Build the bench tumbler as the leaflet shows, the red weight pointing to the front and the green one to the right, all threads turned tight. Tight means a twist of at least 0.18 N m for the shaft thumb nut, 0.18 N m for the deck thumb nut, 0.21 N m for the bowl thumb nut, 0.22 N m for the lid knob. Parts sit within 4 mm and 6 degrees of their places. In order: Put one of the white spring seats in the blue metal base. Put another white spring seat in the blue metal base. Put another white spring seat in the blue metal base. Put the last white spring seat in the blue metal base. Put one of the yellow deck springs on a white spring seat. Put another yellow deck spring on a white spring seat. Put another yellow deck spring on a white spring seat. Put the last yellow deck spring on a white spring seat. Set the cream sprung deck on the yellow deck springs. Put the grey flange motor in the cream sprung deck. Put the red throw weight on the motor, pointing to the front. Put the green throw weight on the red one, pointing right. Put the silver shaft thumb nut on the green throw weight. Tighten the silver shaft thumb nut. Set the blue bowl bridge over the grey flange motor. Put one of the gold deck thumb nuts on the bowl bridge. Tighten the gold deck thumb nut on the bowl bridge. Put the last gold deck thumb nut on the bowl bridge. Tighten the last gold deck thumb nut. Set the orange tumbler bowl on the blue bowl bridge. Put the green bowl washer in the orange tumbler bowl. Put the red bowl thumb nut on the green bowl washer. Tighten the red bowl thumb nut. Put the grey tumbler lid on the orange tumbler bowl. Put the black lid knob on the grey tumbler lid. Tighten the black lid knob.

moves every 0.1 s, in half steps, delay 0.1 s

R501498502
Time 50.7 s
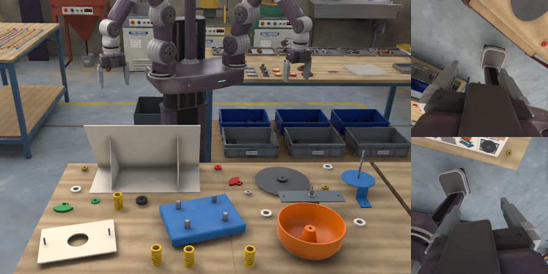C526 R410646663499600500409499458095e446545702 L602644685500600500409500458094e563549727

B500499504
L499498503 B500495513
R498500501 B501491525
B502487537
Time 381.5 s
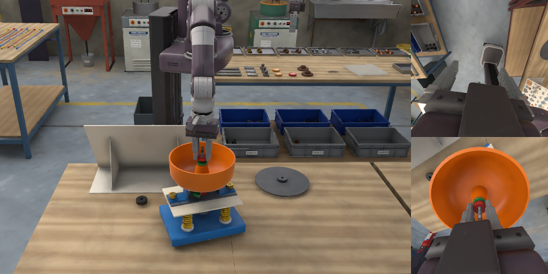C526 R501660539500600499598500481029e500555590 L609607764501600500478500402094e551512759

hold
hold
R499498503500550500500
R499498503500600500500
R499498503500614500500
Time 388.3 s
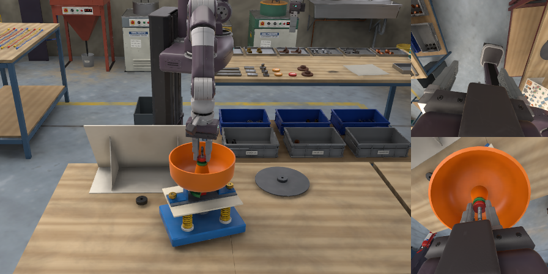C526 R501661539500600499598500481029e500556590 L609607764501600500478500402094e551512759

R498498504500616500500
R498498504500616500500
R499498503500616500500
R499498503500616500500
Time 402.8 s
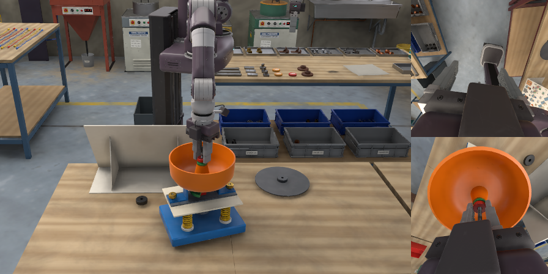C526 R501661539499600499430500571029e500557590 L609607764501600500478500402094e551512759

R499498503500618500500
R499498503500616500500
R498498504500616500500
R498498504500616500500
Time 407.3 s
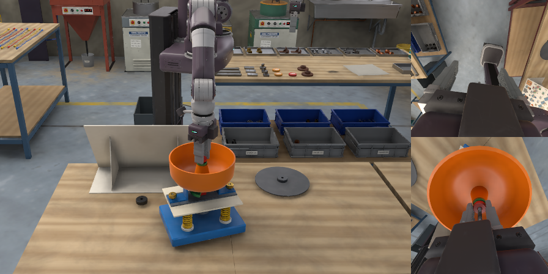C526 R501661539499600500442499418029e500557590 L609607764501600500478500402094e551513759

R499498503500612500500
R498498504500612500500
R498498504500614500500
R498498504500614500500
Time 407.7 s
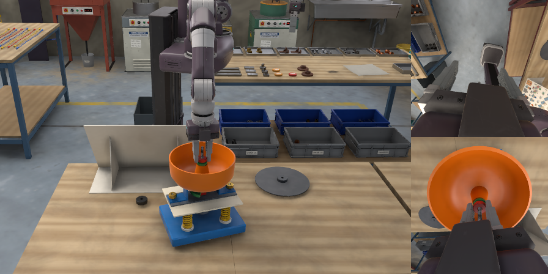C526 R501662539500600500400500491029e500557590 L609607764501600500478500402094e551513759

R498498504500612500500
R498498504501612502500
R498498504501614502500
R498498504500614500500
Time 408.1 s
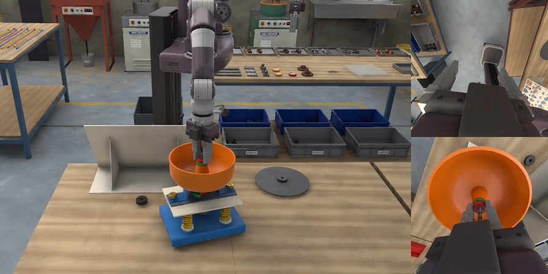C526 R501662539500600500429500570029e500557590 L609607764501600500478500402094e551513759

R499498503500612500500
R498498504500614500500
R498496504500614500500
R498496504500608500500
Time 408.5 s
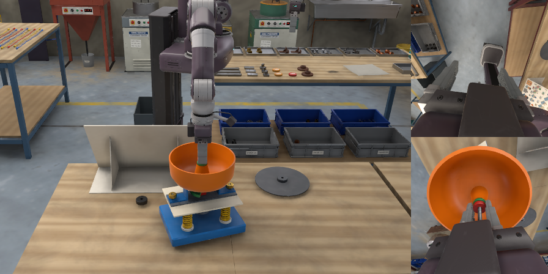C526 R501662539500600499507501600030e500557590 L609607764501600500478500402094e551513759

R499498503501574502500
R499498503500532500500
R499498503500512500500
hold
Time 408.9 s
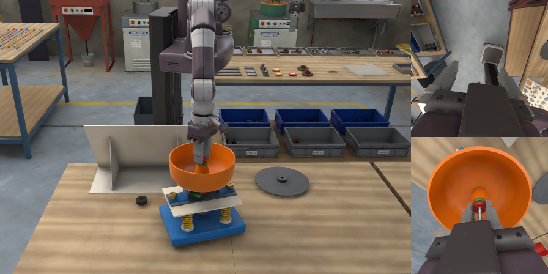C526 R501662539500600499558501582029e500557590 L609607764501600500478500402094e551513759

hold
R499498503500542500500
R499498503500582500500
R499498503500584500500
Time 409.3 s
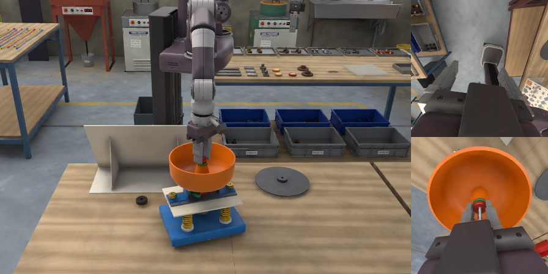C526 R501662539499600500569501573030e500557590 L609607764501600500478500402094e551513759

R499496503500570500500
R499496503500546500500
R499498503499524498500
hold
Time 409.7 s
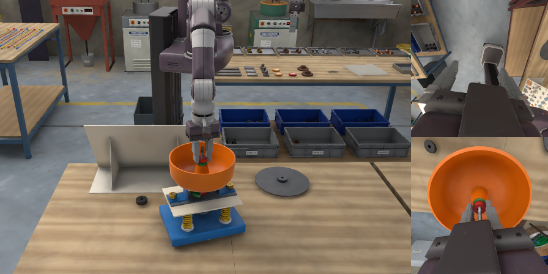C526 R501662539499600500595501530030e500557590 L609607764501600500478500402094e551513759

hold
hold
R498498504500502500512
hold
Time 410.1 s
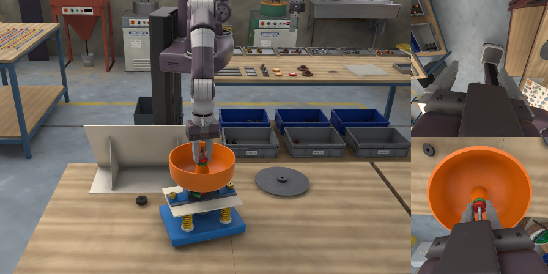C526 R501662539500600499597500526029e500557590 L609607764501600500478500402094e551513759

hold
hold
R499492503
R501470502
R503446505500498500500
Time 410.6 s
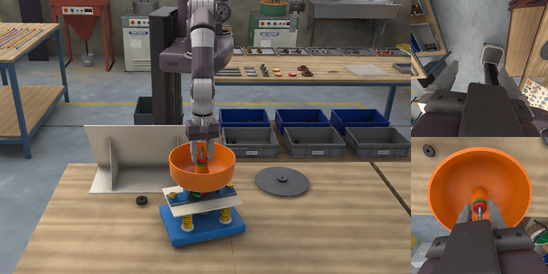C526 R501661539500600499597500525042e500557591 L609607764501600500478500402094e551513759

R510430512501494502500
R521428522501490502521
R540450536503482501500
R555476550504474502500
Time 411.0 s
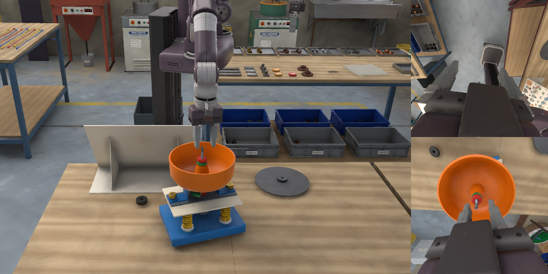C526 R504648542499600499596501529045e502546595 L609607764501600500478500402094e551513759

R568502559505470504500
R574518564507468503500
R575526566506468501500
R572532565504468502500
